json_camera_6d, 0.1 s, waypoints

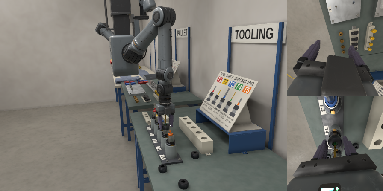R 122 166 1266, 5 97 24, 97 -11 23, 51. L -138 -222 2272, 5 97 25, 97 1 -25, 94. Base. Camera 1446, -5 -97 -25
{"right": {"position": [0.122, 0.166, 1.266], "rotation": [-0.254, -0.222, 0.941, 0.966, -0.110, 0.235], "gripper": 0.051}, "left": {"position": [-0.138, -0.222, 2.272], "rotation": [0.244, -0.256, 0.936, 0.968, 0.010, -0.249], "gripper": 0.094}, "base": [0.000, 0.000, 0.000]}

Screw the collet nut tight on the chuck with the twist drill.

{"right": {"position": [0.123, 0.166, 1.265], "rotation": [-0.297, -0.217, 0.930, 0.953, -0.121, 0.276], "gripper": 0.011}, "left": {"position": [-0.138, -0.223, 2.272], "rotation": [0.244, -0.255, 0.936, 0.968, 0.010, -0.249], "gripper": 0.094}, "base": [0.000, 0.000, 0.000]}
